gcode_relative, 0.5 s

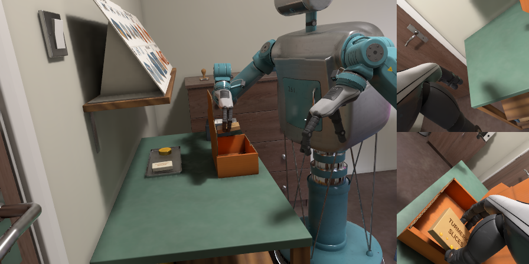R 426 -96 882, 7 -5 -100, 43 90 -1, 49, tips 15 14 124, 21 78 125, 4 78 125. L 420 382 941, 0 0 -100, -100 0 0, 96, tips 15 12 123, 21 -106 124, 4 -106 125. Base. Camera 959 908 1205, -37 -89 -28, -91 41 -9

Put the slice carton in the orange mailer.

T1 G91 G1 X26.7 Y74.3 Z-11.6 A-2.6 B-5.6 C-6.9 S34.5
